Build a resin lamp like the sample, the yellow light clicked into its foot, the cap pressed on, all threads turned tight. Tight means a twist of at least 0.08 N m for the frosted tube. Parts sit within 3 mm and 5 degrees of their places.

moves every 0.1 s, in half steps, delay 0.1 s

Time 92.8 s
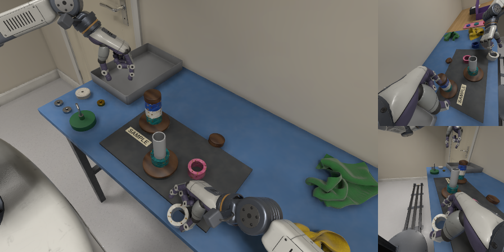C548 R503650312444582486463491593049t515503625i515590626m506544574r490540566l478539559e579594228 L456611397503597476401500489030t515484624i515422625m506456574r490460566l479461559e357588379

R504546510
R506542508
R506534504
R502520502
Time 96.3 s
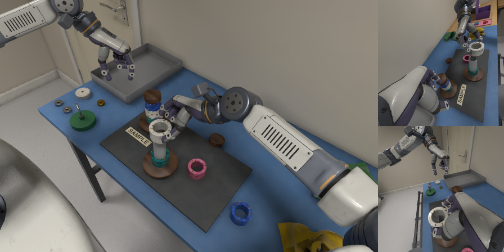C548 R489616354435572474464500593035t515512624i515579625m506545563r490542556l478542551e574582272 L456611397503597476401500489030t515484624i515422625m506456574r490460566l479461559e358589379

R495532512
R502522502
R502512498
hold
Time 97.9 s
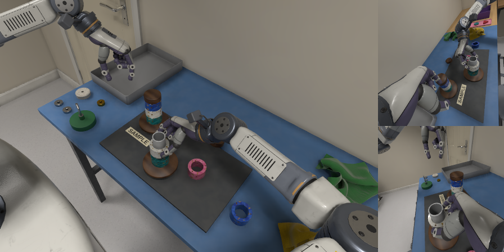C548 R488642357434570474465501593035t514512624i515579625m506545563r490542556l478542551e571595278 L456611397503597476401500489030t515484624i515422625m506456574r490460566l479461559e358588379

R500512500
R500504500
R500502500
hold
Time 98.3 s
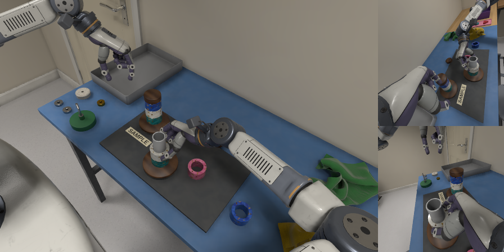C548 R488645357434570474465501594035t514512624i515579625m506545563r490542556l478542551e570598277 L456611397503597476401500489030t515484624i515422625m506456574r490460566l479461559e357588379

hold
Rt501517498i502483497
Rt500506500i500494500
Rt500499500i500501500
Rt500497500i500503500
Rt500495500i500505500
Rt500491500i500511500m500499505r500500503l501498502
Rt500494500i500509500m500498507r500499504l500499503
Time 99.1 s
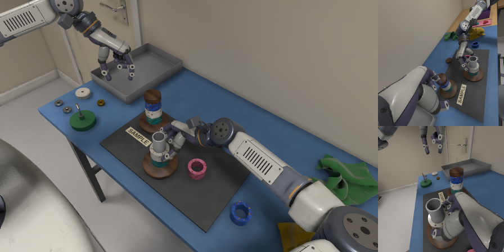C548 R488645357434570474465501594042t514508624i515583626m506545563r490542556l478542551e570598277 L456611397503597476401500489030t515484624i515422625m506456574r490460566l479461559e357588379

Rt501497500i501505500m500499509r500498507l501498506
Rm500500506r500500504l500499503
Ri500499500m500501504r500500504
Rt500501500r500500502l500500502
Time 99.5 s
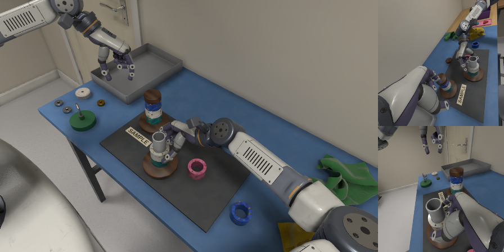C548 R488645357434570474465501594049t515503625i515590626m506543572r490541562l478540556e570598278 L456611397503597476401500489030t515484624i515422625m506456574r490460566l479461559e357588379

Rr500500502
R502496500m500500501r500500502
R514486505l500500502
R530472509500498500500r500499501
R554456508502496494500r500499501l501500501
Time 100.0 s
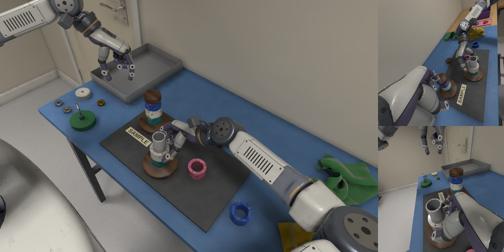C548 R489645357434570474465501594048t515504624i515590626m506544574r490541565l478540558e570598277 L456611397503597476401500489030t515484624i515422625m506456574r490460566l479461559e357588379

R574446497505492486500e515460479
R589456470511486476500e524450457
R594474444515480469500l500499500
R591490426520474461500
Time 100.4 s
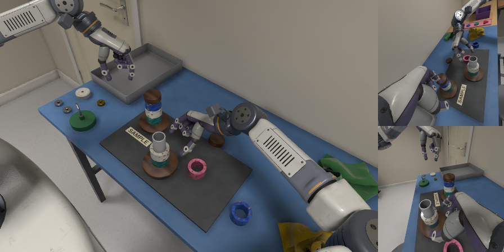C548 R501636358440575473461501592048t515504625i515590626m506544574r490540566l479540559e574591272 L456611397503597476401500489030t515484624i515422625m506456574r490460566l479461559e357588379

R586496420526470457500
R580504417530468455500e520472413
R574508417532468455500e516474403
R576514415532470459500
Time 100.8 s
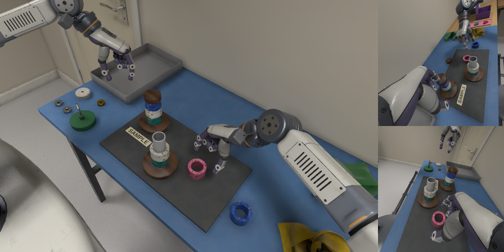C548 R523635340472594481442500582048t515504625i515590626m506544574r490540566l479539559e579585255 L456611397503597476401500489030t515484624i515422625m506456574r490460566l479461559e358588379

R580520413532472463500
R578534415529476469500
R569544425525480475500
R548548448517484483500e489512425
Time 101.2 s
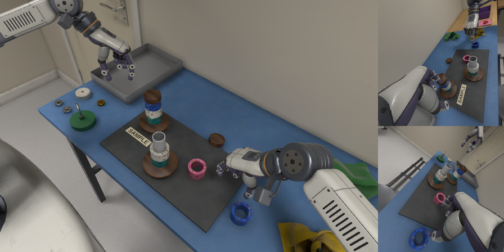C548 R540639324501600501428500569048t515504625i515590626m506544574r490540566l479539559e580586230 L456611397503597476401500489030t515484624i515422625m506456574r490460566l479461559e358588379

R525546473510490490500
R508536492506496496500
R502524498502498498500
R500512500
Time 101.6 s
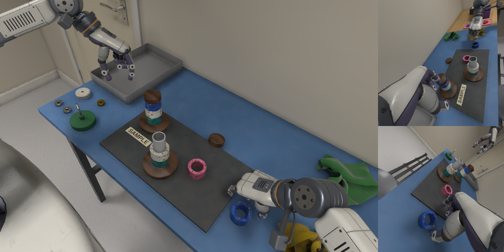C548 R547648317509599510423500563048t515504625i515590626m506544574r490540566l479539559e578588220 L456611397503597476401500489030t515484624i515422625m506456574r490460566l479461559e358588379

R500504500
hold
hold
R500518500
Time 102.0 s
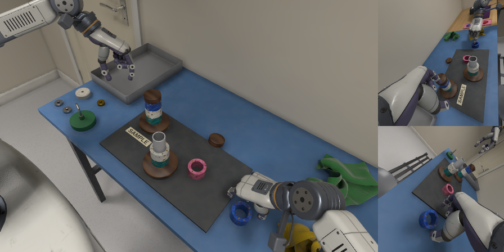C548 R547650317509599511422500563048t515504624i515590626m506544574r490540566l479539559e578589220 L456611397503597476401500489030t515484624i515422625m506456574r490460566l479461559e358588379

R500538500
R500548500
R500544500
R500534500
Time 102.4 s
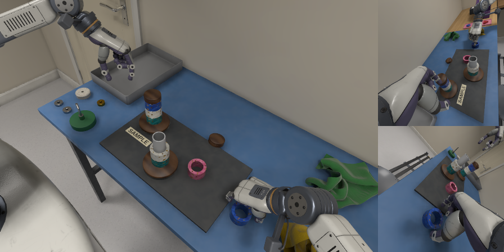C548 R547657317509599510422500563048t515504625i515590626m506544574r490540566l479539559e578591221 L456611397503597476401500489030t515484624i515422625m506456574r490460566l479461559e358588379

R500522500
hold
hold
hold
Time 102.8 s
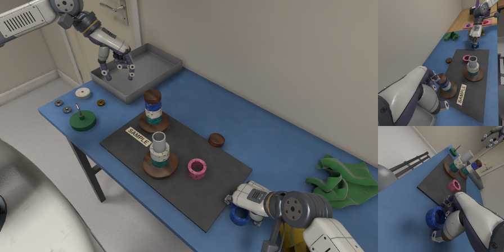C548 R547661317509599511422500563048t515504625i515590626m506544574r490540566l479539559e578593221 L456611397503597476401500489030t515484624i515422625m506456574r490460566l479461559e358588379

Rt500504500i500496500
hold
Rt500504500i500496500
Rt500504500i500496500
Rt500504500i500496500
Ri500496500
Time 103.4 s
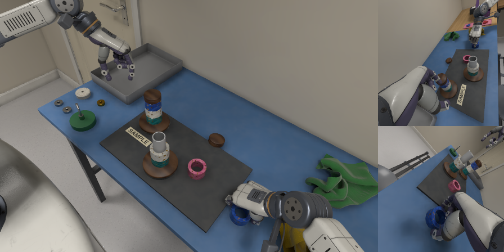C548 R547661317509599511422500563040t515509625i515584626m506544574r490540566l479539559e578593221 L456611397503597476401500489030t515484624i515422625m506456574r490460566l479461559e358588379

Rt500504500i500495500
hold
Rt500500499i500499500
Rt501508499i501492499m500500499r500500498l500500499
Rt501517498i502484498m500500497r500500497l501500497
Rt501522497i502479496
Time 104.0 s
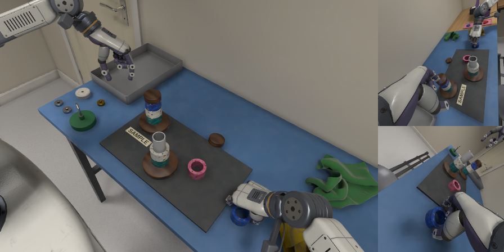C548 R547661317509599511422500563036t515511624i515580625m506544574r490540565l478539559e578593221 L456611397503597476401500489030t515484624i515422625m506456574r490460566l479461559e358588379

R498486500m500500497r500500497l501501497
R498462500t501523497i502477496m500500497r500500497l501501497
R485434511500494500500m500500497
R461414526500486500500m500500497r500500497l500500498e509468532
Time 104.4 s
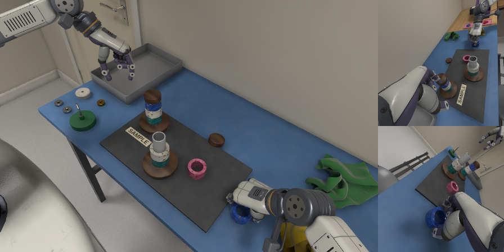C548 R547658317509599511422500563034t515512624i515579625m506544570r490540562l479540555e578592221 L456611397503597476401500489030t515484624i515422625m506456574r490460566l479461559e358588379

R436410543500478502500m500500497l500500498
R422414555500472500500m500500497r500501497
R413426558500466500500
R409430560500460500500m500500497r500501498l500501499
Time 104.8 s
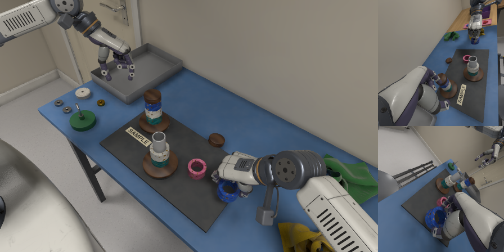C548 R533638326507599512413500549034t515513624i515580625m506544566r490540558l479540553e580586232 L456611397503597476401500489030t515484624i515422625m506456574r490460566l479461559e358588379

R407434562500458500500e491474624
R407438562500456500500e478468629
R405442564500456500500m500501499r499501499l500501499e469468627
R403444564500460502500
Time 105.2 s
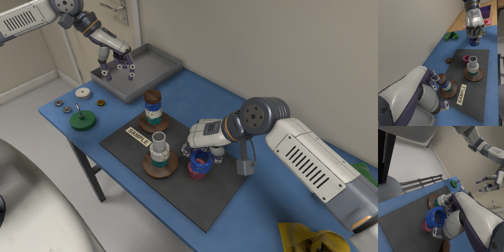C548 R514625339503599513402500520034t515513624i515580625m506544564r490541557l479541552e578581257 L456611397503597476401500489030t515484624i515422625m506456574r490460566l479461559e357588379

R403450566500466502500
R401458566500470500500r500501499e437480617
R413480556500476500500e442486594
R438508539502484500500
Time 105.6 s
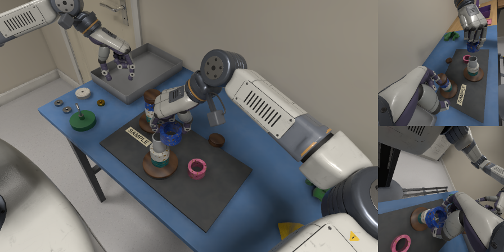C548 R496616351500599513400500498035t515513624i515580625m506545563r490542556l478541551e568576283 L456611397503597476401500489030t515484624i515422625m506456574r490460566l479461559e358588379

R469528521500492500500
R490528508
R500518502
hold
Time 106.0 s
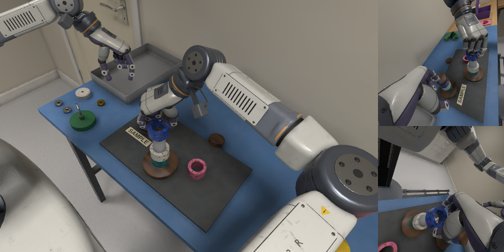C548 R487620356499599513400500490035t515513624i515580625m506545563r490542556l478541551e561578293 L456611397503597476401500489030t515484624i515422625m506456574r490460566l479461559e357588379

R500502500502500500500
hold
hold
R502504500498500498500
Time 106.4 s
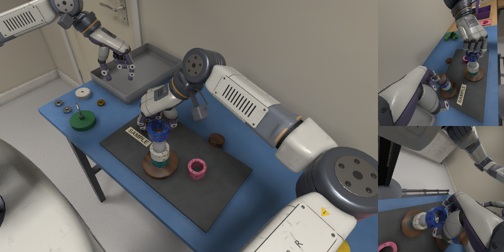C548 R487620357499599514401500490035t515513624i515580625m506545563r490542556l478541551e561578292 L456611397503597476401500489030t515484624i515422625m506456574r490460566l479461559e357588379

R500508500496500496500
R500516500
R500526500
R500552500e502522500
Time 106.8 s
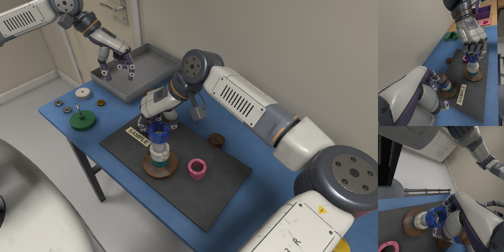C548 R487622357501599512401502490035t515513624i515580625m506545563r490542556l478541551e561578293 L456611397503597476401500489030t515484624i515422625m506456574r490460566l479461559e357588379

R500572500e502530500
R500562500
R500534500
R500512500
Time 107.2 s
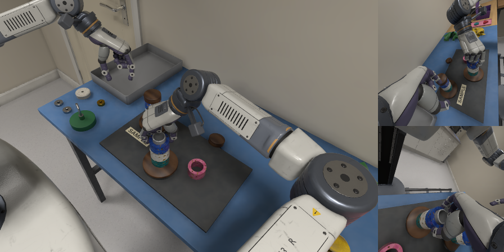C548 R487634356501599512401502490035t515513624i515580625m506545563r490542556l478541551e561584293 L456611397503597476401500489030t515484624i515422625m506456574r490460566l479461559e357588379

R500504500
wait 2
Rt501517498i502483498
Rt500506500i500494500
Rt500499500i500501500
Rt500497500i500503500
